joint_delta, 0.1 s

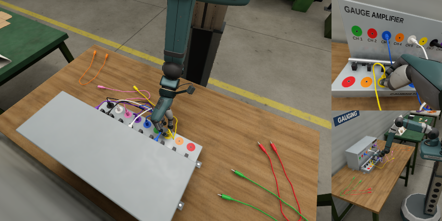R joints -1 70 96 -33 44, 676 44 889, 28 42 -86, 84 -54 1, 0, tips 16 37 124, 16 58 126, 7 44 64. Torso joints 829. Camera 929 135 1447, -51 -20 -83, -35 94 -1

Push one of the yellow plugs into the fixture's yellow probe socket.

R498511491508501500t504535483i506466482m500500500
